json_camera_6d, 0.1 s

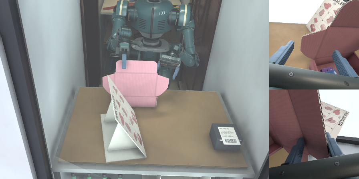R -54 -105 1390, -1 94 -33, 5 -33 -94, 49. L 162 -81 1474, -37 76 -53, -93 -25 28, 92. Base. Camera 1769, 4 -82 -57
{"right": {"position": [-0.054, -0.105, 1.390], "rotation": [0.999, 0.024, 0.042, 0.047, -0.328, -0.943], "gripper": 0.049}, "left": {"position": [0.162, -0.081, 1.474], "rotation": [-0.081, -0.600, -0.796, -0.925, -0.251, 0.284], "gripper": 0.092}, "base": [0.000, 0.000, 0.000]}

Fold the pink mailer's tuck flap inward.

{"right": {"position": [-0.055, -0.100, 1.397], "rotation": [0.999, 0.022, 0.040, 0.046, -0.468, -0.883], "gripper": 0.040}, "left": {"position": [0.162, -0.079, 1.473], "rotation": [-0.082, -0.599, -0.797, -0.925, -0.251, 0.283], "gripper": 0.092}, "base": [0.000, 0.000, 0.000]}
